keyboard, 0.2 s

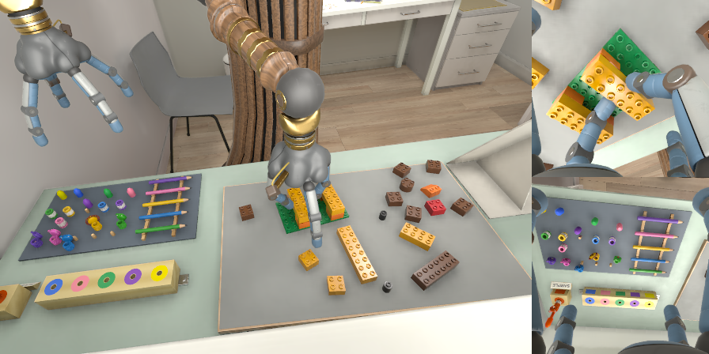R -439 326 568, 0 100 0, 83 0 -56, 195, tips 0 -110 179, 109 0 179, 0 109 179, -109 0 179. L 34 528 439, -1 100 0, -97 -1 -24, 24, tips 0 22 178, 115 0 177, 0 -22 178, -116 0 177. Base. Camera 595, -6 71 70, 100 9 0

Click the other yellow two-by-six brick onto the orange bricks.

L> a1 f1 x14
